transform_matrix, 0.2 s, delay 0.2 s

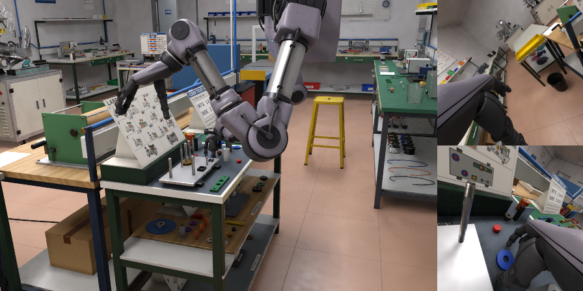R 286 -507 815, 11 1 -99, 34 -94 3, 34, tips 16 12 125, 23 79 126, 5 43 73, -11 40 65, -27 37 59. L 438 229 1195, 13 16 -98, -99 11 -12, 96, tips 15 12 123, 26 -105 124, 5 -106 125, -16 -106 122, -40 -102 103. Base. Camera 248 1257 1424, 0 -95 -30, -100 1 -2
right matrix: 0.932 0.344 0.112 0.286 0.345 -0.939 0.011 -0.507 0.108 0.028 -0.994 0.815; gripper: 0.034; thumb: 0.016 0.012 0.125; index: 0.023 0.079 0.126; middle: 0.005 0.043 0.073; ring: -0.011 0.040 0.065; little: -0.027 0.037 0.059
left matrix: -0.086 -0.987 0.134 0.438 -0.981 0.107 0.160 0.229 -0.173 -0.118 -0.978 1.195; gripper: 0.096; thumb: 0.015 0.012 0.123; index: 0.026 -0.105 0.124; middle: 0.005 -0.106 0.125; ring: -0.016 -0.106 0.122; little: -0.040 -0.102 0.103
base: 0.000 0.000 0.000

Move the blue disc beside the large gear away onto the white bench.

right matrix: 0.934 0.340 0.113 0.285 0.342 -0.940 0.006 -0.504 0.108 0.033 -0.994 0.827; gripper: 0.040; thumb: 0.017 0.005 0.125; middle: 0.005 0.043 0.074; ring: -0.012 0.040 0.066; little: -0.027 0.037 0.060
left matrix: -0.086 -0.987 0.134 0.438 -0.981 0.107 0.161 0.231 -0.174 -0.117 -0.978 1.196
